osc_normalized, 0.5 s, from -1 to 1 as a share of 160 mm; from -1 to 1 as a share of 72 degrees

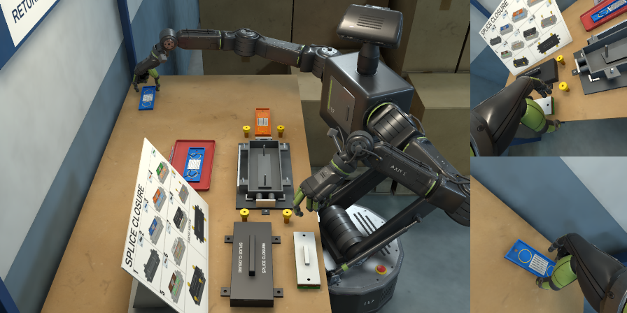R 665 -504 47, 0 0 -100, 97 -25 0, 42, tips 15 8 125, 15 86 126, 6 44 74, -10 40 66, -21 39 60. L 358 341 82, 0 0 -100, -100 0 0, 61, tips 15 -9 125, 24 -85 126, 7 -85 125, -10 -40 66, -21 -39 60. Base. Camera 820 1141 996, -23 -74 -63, -95 31 -2

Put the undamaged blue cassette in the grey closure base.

[0.023, -0.010, -0.197, -0.004, -0.006, -0.004, 0.11, 0.000, 0.000, 0.000, 0.000, 0.000, 0.000, 0.000, 0.000, 0.000, 0.000, 0.000, 0.000, 0.000, 0.000, 0.000, 0.000, -0.001, 0.000, 0.000, 0.000, 0.000, -0.26, 0.000, 0.000, 0.000, 0.000, 0.000, 0.000, 0.000, 0.000, 0.000, 0.000, 0.000, 0.000, 0.000, 0.000, 0.000, 0.000, 0.000, 0.000]
